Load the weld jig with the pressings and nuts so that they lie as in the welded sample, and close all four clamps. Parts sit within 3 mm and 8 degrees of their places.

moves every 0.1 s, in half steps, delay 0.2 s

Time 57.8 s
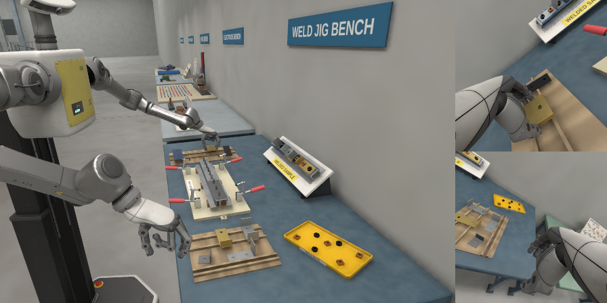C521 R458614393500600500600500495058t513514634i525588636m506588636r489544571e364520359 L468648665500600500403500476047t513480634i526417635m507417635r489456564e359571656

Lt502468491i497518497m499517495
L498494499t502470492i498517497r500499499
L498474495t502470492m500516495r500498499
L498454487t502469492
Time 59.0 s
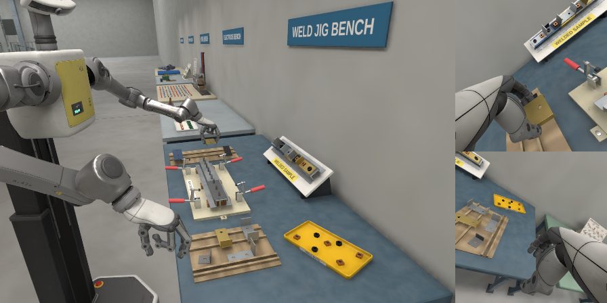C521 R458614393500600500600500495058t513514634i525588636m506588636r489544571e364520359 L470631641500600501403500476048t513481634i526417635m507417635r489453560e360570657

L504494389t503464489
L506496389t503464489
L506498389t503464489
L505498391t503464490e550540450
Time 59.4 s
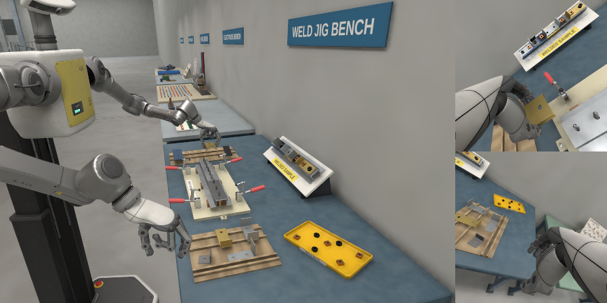C521 R458614393500600500600500495058t513514634i525588636m506588636r489544571e364520359 L471629618500600501403500475048t513481634i526417635m507417635r489453560e366579650

L504498391t503464490e551538446
L504498391t503464489e552538440
L504498389t503464490e552538432
L505500391t503465490m499518495e554536428
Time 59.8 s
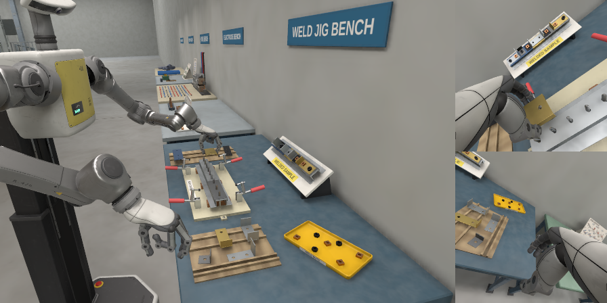C521 R458614392500600500600500495058t513514634i525588636m506588636r489544571e364520359 L473629594500600501403500475048t513481634i526417635m507417635r489453560e375588639

L505504393t503465490e550532427
L505508398499500502500t503465490e546528425
L504516412t502465490e537524433
L502524430t502465490e524520445
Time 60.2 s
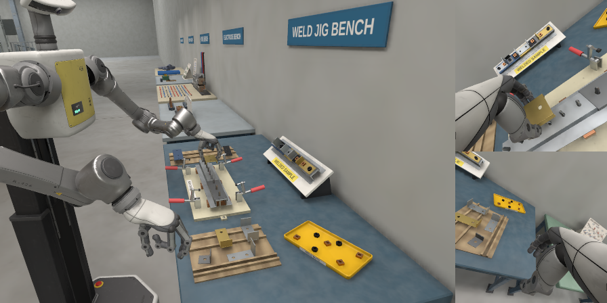C521 R458614392500600500600500495058t513514634i525588636m506588636r489544571e364520359 L474630571500600501403500475048t513481634i526417635m507417635r489453560e386596625

L501526458t502465490i498518496e511514464
L499524480t502465490e502508482
L497516497t502465490e498504493
Lt502465490i498519496e499502497
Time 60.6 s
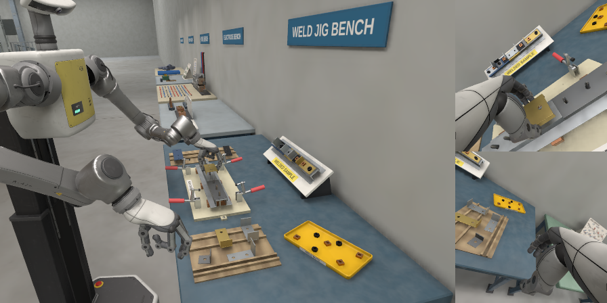C521 R458614392500600500600500495058t513514634i525588636m506588636r489544571e364519359 L475635556499600501403499475048t513481634i526417635m507417635r489453560e391601613

Lt502464490
Lt502464489
Lt502464489
Lt502464490
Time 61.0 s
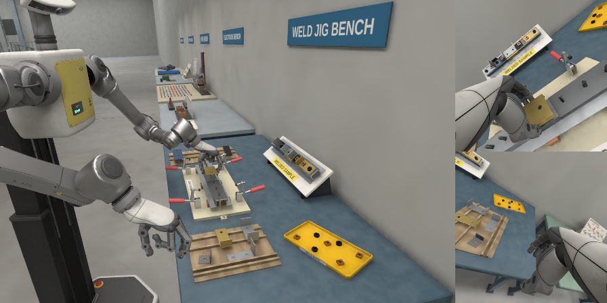C521 R458614392500600500600500495058t513514634i525588636m506588636r489544571e364519359 L475637555499600501403499475048t513481634i525417635m507417635r489453560e390601612

Lt502464489
Lt502464489
Lt502464489
Lt502464489
Lt502464489
Lt502464489
Lt502464489
Lt502464489
Lt502464489
Lt502464489
Lt502464489
Lt502464489
L497498503t502464489
Lt502464489
L499500504501498498500t502464489
L499504502501500498500t502464489
L497508501t502464489
L497510503t502464489
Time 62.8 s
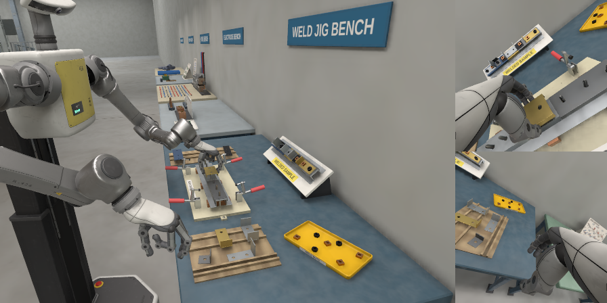C521 R458614392500600500600500495058t513514634i525588636m506588636r489544571e364519359 L475637555500600501403500474048t513481634i525417635m507417635r489453560e390601612

L497510503501500498500t502464489
L497510501t502464489
L497508501t502464489
L499508502t501464489
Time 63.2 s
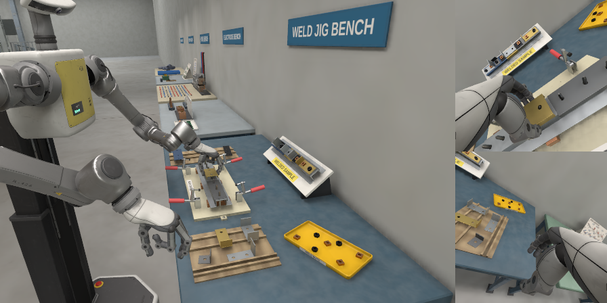C521 R458614392500600500600500495058t513514634i525588636m506588636r489544571e364519359 L475640555500600502403501475048t513481634i525417635m507417635r489453560e389602612

L499510504t501464489
L497510503t501464489
L497510501t501464489
L497510501t501464489
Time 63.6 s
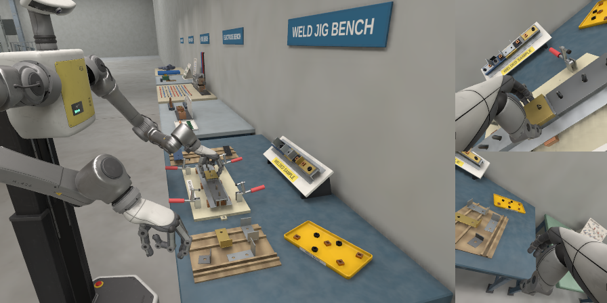C521 R458614392500600500600500495058t513514634i525588636m506588636r489544571e364519359 L475642555500600502403501475048t513481634i525417635m507417635r489453560e388602612

L497508501t501464489
Lt501464489
Lt501464489
Lt501464489
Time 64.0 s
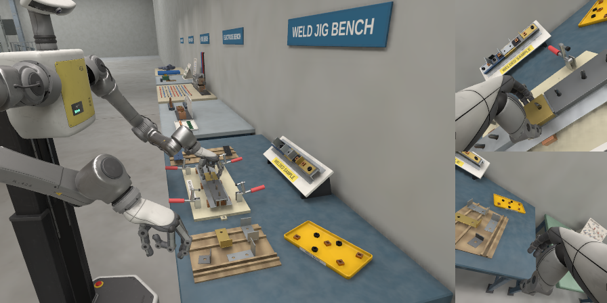C521 R458614392500600500600500495058t513514634i525588636m506588636r489544571e364519359 L475645555500600502403501475048t513481634i525417635m507417635r489453560e388603611

Lt501464489
Lt500476495i499512498m500512497
Lt500494500i500503500m500503500
Lt500501500i500499500m500499500
hold
Li500499500m500499500
Lt500500499i500499500m500499500
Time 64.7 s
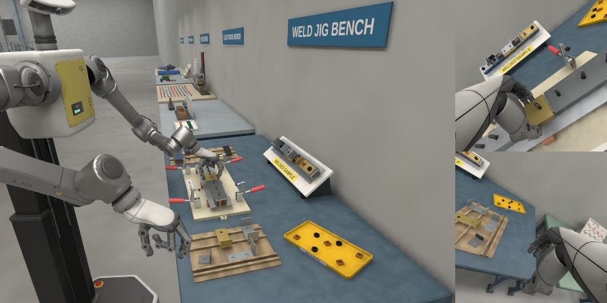C521 R458614392500600500600500495058t513514634i525588636m506588636r489544571e364519359 L475644555500600502403501475051t513483634i526416636m507416636r489453560e388603611

Lt500503500i500496500m500496500
Lt499507500i500493500m500493500r500502504
Lr500503507
Lt500503500i500497500m500498500r500503507
L497494501t500501500i500499500m500499500r500501506
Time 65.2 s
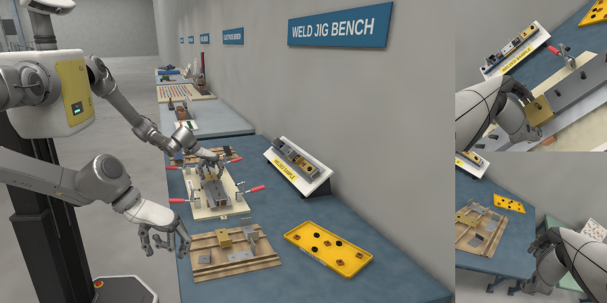C521 R458614392500600500600500495058t513514634i525588636m506588636r489544571e364520359 L475644555500600502403501475059t513487634i526412636m507411636r489454561e388603611

L497472501r500500504e512490507
L495448509r500500503
L483428528
L471426551
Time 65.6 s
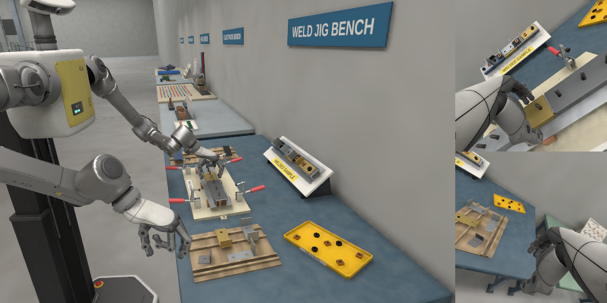C521 R458614392500600500600500495058t513514634i525588636m506588636r489544571e364520359 L475642555501600502403501475066t512490634i526408636m507408636r489456569e388602612

L456444575
L445468593e444476578
L442488600499500502500e429470585
L442500602e420466579
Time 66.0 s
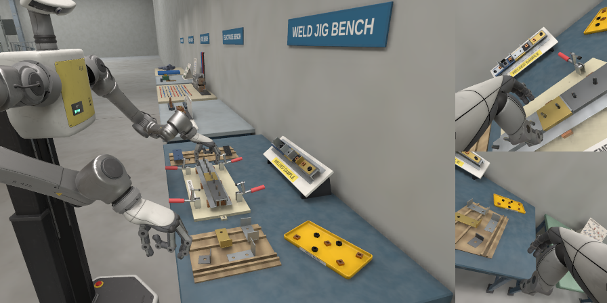C521 R458614392500600500600500495058t513514634i525588636m506588636r489544571e364519359 L470629564501600501403501475066t512490634i526408636m507408636r489456571e385599621

L440508602e411464574
L440512600500500500500e408458571
L443516598
L442518600
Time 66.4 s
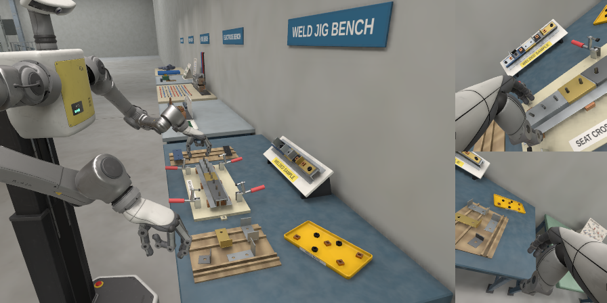C521 R458614392500600500600500495058t513514634i525588636m506588636r489544571e364520359 L458628585500600501403501475066t512490634i526408636m507408636r489456571e368592638

L442520600
L442520600
L443520598e417432540
L441520598498500499500
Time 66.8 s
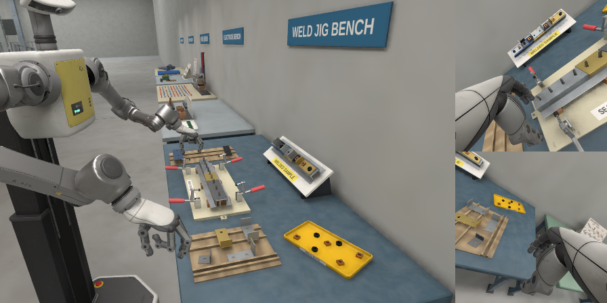C521 R458614392500600500600500495058t513514634i525588636m506588636r489544571e364520359 L446632606500600501403501475066t512490634i526408636m507408636r489456571e348581651

L441520598
L442520600
L443520598
L445520593
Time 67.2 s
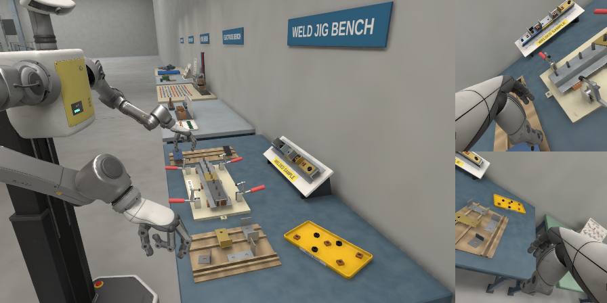C521 R458614393500600500600500495058t513514634i525588636m506588636r489544571e364520359 L434636627500600500403500476066t512490634i526408636m507408636r489456571e331566658

L451522582
L461522567
L473522545
L484520526
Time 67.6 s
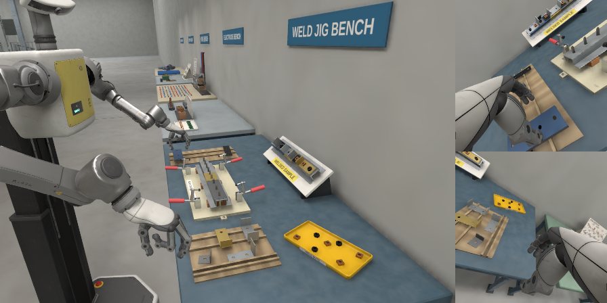C521 R458614393500600500600500495058t513514634i525588636m506588636r489544571e364520359 L423640646501600500403500476066t512490634i526408636m507408636r489456571e319556660

L492512510e500500500
Le503496503
hold
hold
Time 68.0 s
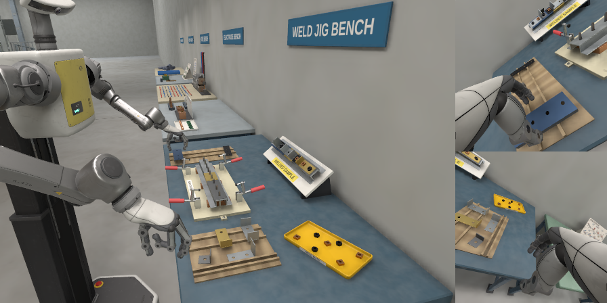C521 R458614393500600500600500495058t513514634i525588636m506588636r489544571e364520359 L420645653501600500403501476066t512490634i526408636m507408636r489456571e317555659

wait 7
L498498499
hold
hold
L499514497
L499528496
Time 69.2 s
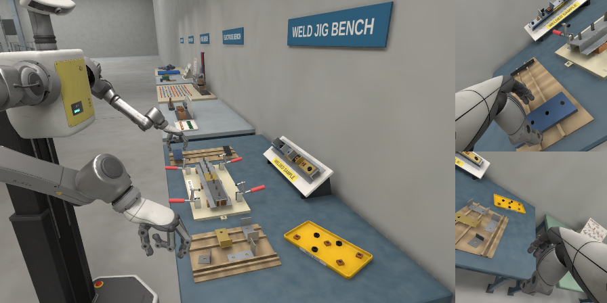C521 R458614393500600500600500495058t513514634i525588636m506588636r489544571e364520359 L420644653501600500403501476066t512490634i526408636m507408636r489456571e317554660

L501534498500502500500
L500534500
L498528499
L496520501
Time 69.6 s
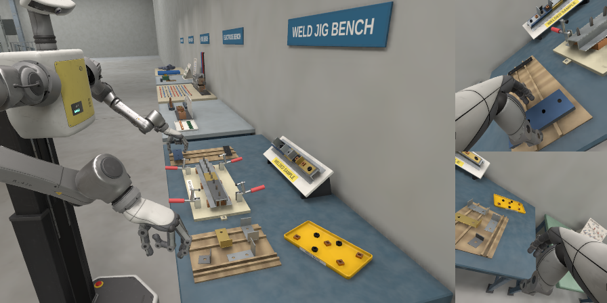C521 R458614393500600500600500495058t513514634i525588636m506588636r489544571e364520359 L420649652500600500403500476066t512490634i526408636m507408636r489456571e318559658

L497510501
hold
hold
Lt500498500i500501500m500502500
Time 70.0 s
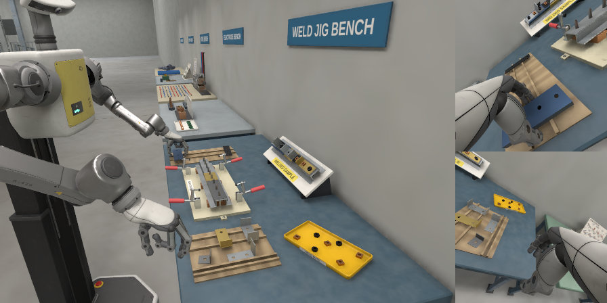C521 R458614393500600500600500495058t513514634i525588636m506588636r489544571e364520359 L420654653500600500403500476066t512490634i526408636m507408636r489456571e318563657

L498498499t501495500i500505500m500506500
Lt501491500i500508500m500509500
Lt502490500i500510499m500510499
Lt502491500i500505499m500506499
Lt500501500i500501500m500501499
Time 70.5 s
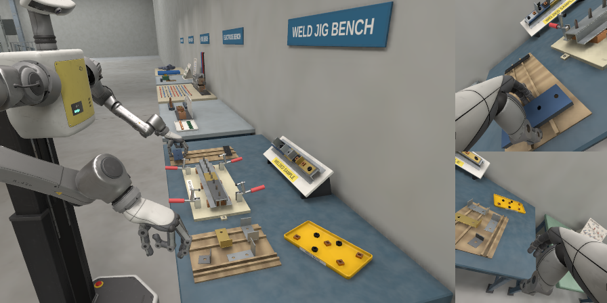C521 R458614393500600500600500495058t513514634i525588636m506588636r489544571e364520359 L420654652500600500403500476056t513486634i526413636m507414636r489456571e318563656

Lt501484498i499508500m499508498r500500499
Lt503467492i498516497m499517495r500500497
L498498499t505455485i498523495m499523493
L498490499t504456485r500500497
L498478499t505455484i498524494m499524492r500500497
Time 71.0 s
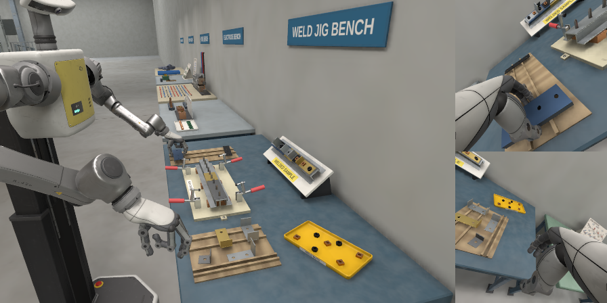C521 R458614393500600500600500495058t513514634i525588636m506588636r489544571e364520359 L420654652500600500403500476048t513482634i525417635m507417635r489456569e318563657

L500466500t505455484r500500497
L498460499t504457485r500500497
L498468499t504460487i498521495m499522493r500499497
Lt503464489i498519496m499520494r500499497
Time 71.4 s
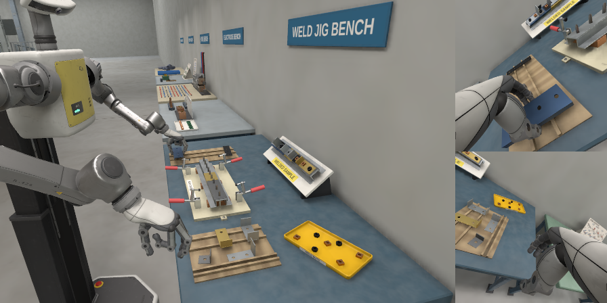C521 R458614393500600500600500495058t513514634i525588636m506588636r489544571e364520359 L420650652501600500403501476047t513481634i526418635m507417635r489456565e318560658

Lt503467491i498517497m499518495r500499497
Lt502470492i498516497m499517495r500499498
L498494499t502472493i498515497m499516496
L501476496t502472493m499515496r499498499
L507458488t502470493m499516496
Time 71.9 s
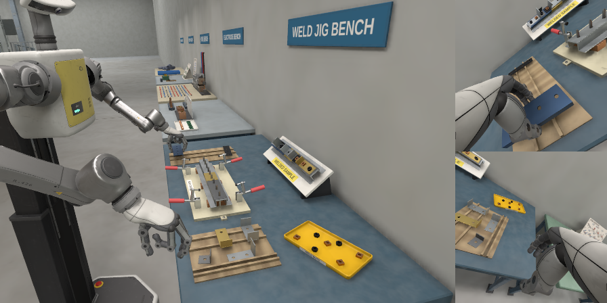C521 R458614393500600500600500495058t513514634i525588636m506588636r489544571e364520359 L420647652500600500403500476048t513482634i526418635m507417635r489455561e317557659

L523446466t502467492i498517497m499518495
L538446443499500502500t503464490i498519496m499519494
L552452427t503463489
L557462419t503463489
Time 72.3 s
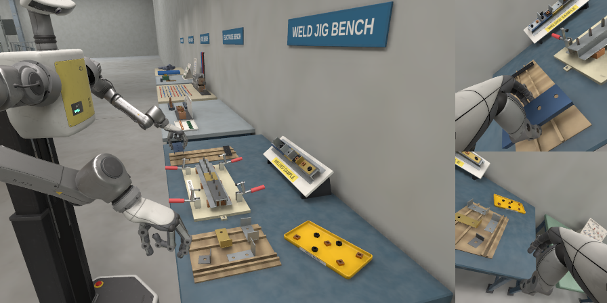C521 R458613393500600500600500495058t513514634i525588636m506588636r489544571e364520359 L422640649501600500403501476048t513482634i526418635m507418636r488453560e319553661

L558470417t503464489
L559476415500500500500t503464489e574552491
L559478415t502464490e580556484
L560480416t502464490e582560479
